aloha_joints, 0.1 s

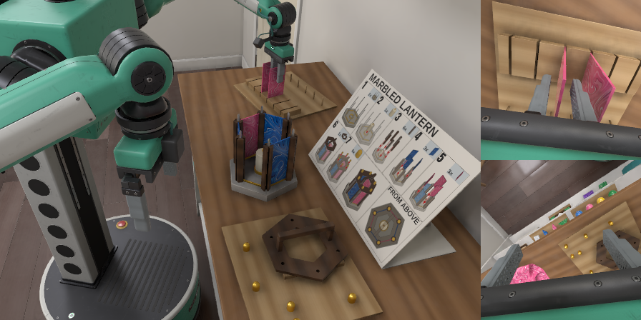R joints 153 80 -130 123 -69 104 -138, 400 -417 322, 0 0 -100, 0 100 0, 110. L joints 100 75 -110 112 -91 79 -105, 500 428 103, 0 0 -100, -62 79 0, 27. Torso joints 605. Base. Camera 599 -825 740, -14 77 -63, 98 18 1
[1.741, 1.303, -1.912, 1.950, -1.593, 1.384, -1.835, 0.25, 2.675, 1.399, -2.262, 2.148, -1.210, 1.817, -2.410, 1.00, 0.605, 0.000, 0.000, 0.000]

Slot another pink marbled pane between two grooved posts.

[1.740, 1.302, -1.912, 1.950, -1.592, 1.386, -1.834, 0.00, 2.675, 1.398, -2.261, 2.148, -1.210, 1.817, -2.410, 1.00, 0.606, 0.000, 0.000, 0.000]
